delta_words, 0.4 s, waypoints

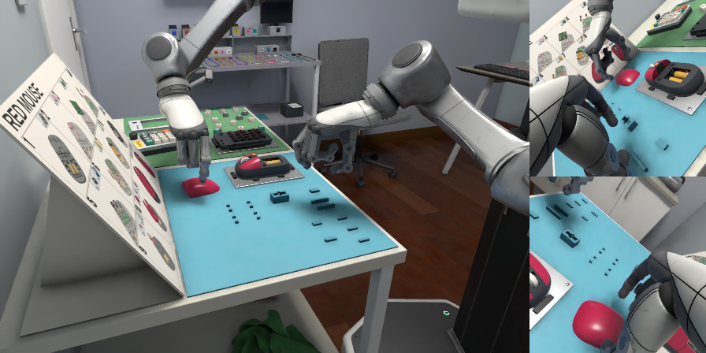R -134 318 686, 1 100 -2, 43 -2 -90, 40, tips 13 12 129, 16 89 131, 7 47 80, -11 43 71. L 104 296 641, -17 98 0, 98 17 -1, 21, tips 15 -25 123, 17 -76 123, 7 -47 80, -11 -44 71. Base. Camera 363, 0 44 90, 100 0 0

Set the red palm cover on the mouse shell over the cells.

R right 1 down 38 ccw 1 close 1t500500500i501500500m500500500r500500500 L right 1t500499500i500499501m500500500r500500499 B500500500
